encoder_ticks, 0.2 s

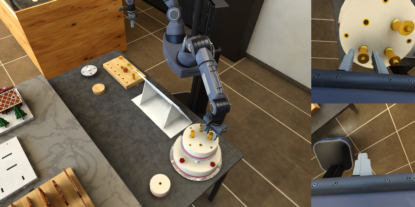R joints 23 20 -12 112 -20 39 -19, 353 -417 204, 0 0 -100, 0 -100 0, 0. L joints 68 39 -27 54 16 70 -65, 139 770 239, 0 0 -100, 42 -91 0, 39. Torso joints 588. Base. Camera 566 1360 1235, -15 -65 -75, -97 22 0
2314,2279,1916,3319,1816,2489,1833,0,2825,2488,1743,2668,2231,2846,1306,39,588,0,0,2048

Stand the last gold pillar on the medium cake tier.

2314,2279,1916,3319,1816,2489,1833,0,2824,2484,1742,2664,2230,2853,1308,39,588,0,0,2048
